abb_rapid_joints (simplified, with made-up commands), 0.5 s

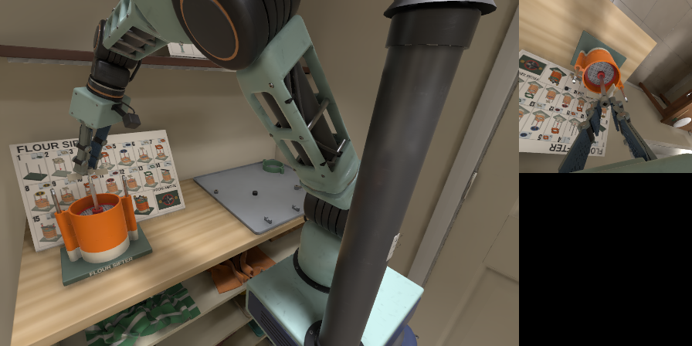R joints -92 38 -84 98 58 62 -48, 490 348 269, 31 31 -90, -70 71 0, 21. Torso joints 345. Base. Camera -167 374 499, 70 -59 -40, -63 -78 6
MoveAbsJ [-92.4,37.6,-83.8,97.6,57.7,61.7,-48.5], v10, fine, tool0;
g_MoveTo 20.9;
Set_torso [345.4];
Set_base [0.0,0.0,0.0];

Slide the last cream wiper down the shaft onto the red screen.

MoveAbsJ [-92.0,37.9,-82.5,99.0,58.6,60.1,-49.5], v30, fine, tool0;
g_MoveTo 0.6;
Set_base [-0.1,-0.1,0.0];
